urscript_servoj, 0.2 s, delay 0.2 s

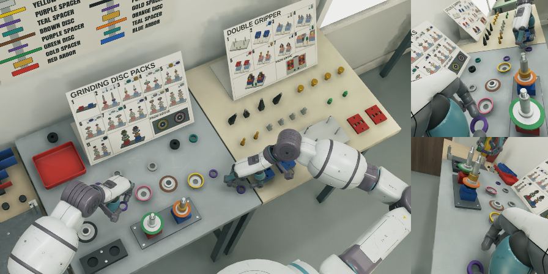R joints 108 85 -68 125 113 -62 -21, 543 -299 32, -15 9 -98, 50 86 0, 26, tips 24 26 133, 25 90 135, 9 55 93. L joints 138 58 -86 117 108 -65 7, 635 122 139, -17 -4 -98, -56 83 6, 13, tips 24 -35 133, 26 -80 135, 9 -56 78. Torso joints 279. Base. Camera 86 334 1676, 36 -33 -87, -50 -86 11
servoj([1.8804, 1.4822, -1.1842, 2.1844, 1.9762, -1.0881, -0.3694]) # right
rq_move(200) # right
set_thumb([0.024, 0.026, 0.133]) # right
set_index([0.025, 0.090, 0.135]) # right
set_middle([0.009, 0.055, 0.093]) # right
servoj([2.4014, 1.0118, -1.5071, 2.0379, 1.8783, -1.1340, 0.1160]) # left
rq_move(228) # left
set_thumb([0.024, -0.035, 0.133]) # left
set_index([0.026, -0.080, 0.135]) # left
set_middle([0.009, -0.056, 0.078]) # left
set_torso([0.279])
set_base([0.000, 0.000, 0.0000])

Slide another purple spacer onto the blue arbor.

servoj([1.8799, 1.4795, -1.1852, 2.1837, 1.9724, -1.0889, -0.3668]) # right
set_index([0.025, 0.090, 0.136]) # right
set_middle([0.009, 0.054, 0.092]) # right
servoj([2.4747, 0.9416, -1.4798, 2.1320, 1.9172, -1.1729, 0.2569]) # left
rq_move(255) # left
set_thumb([0.025, -0.047, 0.128]) # left
set_index([0.028, -0.067, 0.129]) # left
set_middle([0.009, -0.055, 0.078]) # left
set_torso([0.281])
